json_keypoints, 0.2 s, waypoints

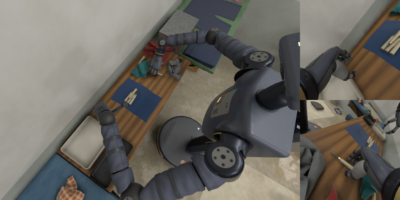R 520 -207 16, 0 0 -100, -23 97 0, 34, tips 15 23 124, 21 72 125, 4 72 125, -12 72 122, -28 74 109. L 604 253 103, 0 0 -100, -94 34 0, 40, tips 15 -19 124, 21 -75 126, 4 -74 126, -13 -75 122, -28 -77 109. Base. Camera 311 347 876, 14 -35 -92, -85 -52 7
{"right": {"points": [520.2, -206.5, 135.9, 526.1, -232.8, 15.9, 513.7, -180.5, 15.9], "thumb": [15.2, 23.0, 124.4], "index": [20.7, 71.6, 125.0], "middle": [4.0, 71.8, 125.1], "ring": [-12.2, 72.3, 121.6], "little": [-27.8, 74.3, 109.2]}, "left": {"points": [603.5, 252.7, 223.2, 575.2, 263.5, 103.2, 632.0, 242.9, 103.2], "thumb": [14.7, -19.0, 124.5], "index": [20.8, -74.5, 125.8], "middle": [4.4, -74.4, 125.6], "ring": [-12.5, -74.7, 121.9], "little": [-27.5, -77.0, 108.9]}, "base": [0.0, 0.0, 0.000]}

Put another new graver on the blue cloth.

{"right": {"points": [520.3, -206.4, 136.2, 525.4, -229.2, 16.2, 514.6, -183.8, 16.2], "thumb": [15.2, 27.5, 124.4], "index": [20.7, 68.1, 125.0], "middle": [4.0, 67.7, 125.1], "ring": [-12.2, 67.8, 121.6], "little": [-27.8, 69.8, 109.2]}, "left": {"points": [603.5, 252.6, 223.0, 575.0, 263.5, 103.0, 632.1, 242.8, 102.9], "thumb": [14.8, -18.8, 124.5], "index": [20.8, -74.6, 125.8], "middle": [4.4, -74.5, 125.6], "ring": [-12.5, -74.8, 121.9], "little": [-27.4, -76.5, 108.7]}, "base": [0.1, 0.0, 0.000]}
